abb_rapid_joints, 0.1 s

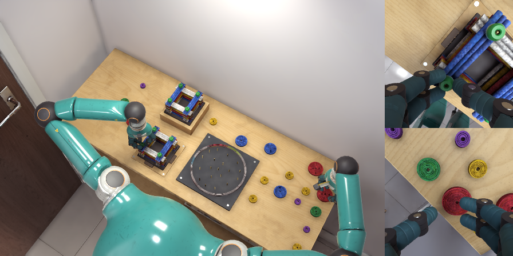R joints 112 93 -72 96 103 -94 -24, 520 -391 85, 1 0 -100, 59 81 1, 26, tips 0 -22 146, 12 21 146, -12 21 146. L joints 108 109 -54 143 -62 92 12, 316 285 102, -1 0 -100, 63 -78 -1, 7, tips 0 12 145, 12 -12 146, -12 -11 146. Torso joints 343. Base. Camera -199 -310 1612, 39 27 -88, 54 -84 -2
T_ROB_R: MoveAbsJ [111.7,93.2,-71.7,95.7,102.5,-93.6,-24.1], vmax, fine, tool0;
T_ROB_R: g_MoveTo 26.2;
T_ROB_R: Set_thumb [0.0,-22.4,145.8];
T_ROB_R: Set_index [11.5,20.8,146.5];
T_ROB_R: Set_middle [-11.5,20.9,146.3];
T_ROB_L: MoveAbsJ [107.9,109.0,-53.8,142.5,-62.0,91.7,12.0], vmax, fine, tool0;
T_ROB_L: g_MoveTo 6.6;
T_ROB_L: Set_thumb [0.0,12.1,145.0];
T_ROB_L: Set_index [11.5,-11.8,146.5];
T_ROB_L: Set_middle [-11.5,-11.4,146.5];
Set_torso [342.6];
Set_base [0.0,0.0,0.0];

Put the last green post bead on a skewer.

T_ROB_R: g_MoveTo 26.1;
T_ROB_R: Set_thumb [0.0,-22.5,145.9];
T_ROB_R: Set_index [11.5,21.0,146.4];
T_ROB_R: Set_middle [-11.5,21.0,146.3];
T_ROB_L: MoveAbsJ [107.9,109.0,-53.7,142.5,-61.9,91.8,12.0], vmax, fine, tool0;
T_ROB_L: g_MoveTo 0.0;
T_ROB_L: Set_thumb [0.0,5.9,142.6];
T_ROB_L: Set_index [11.5,-4.9,143.5];
T_ROB_L: Set_middle [-11.5,-6.3,143.9];
Set_base [0.0,0.1,0.0];
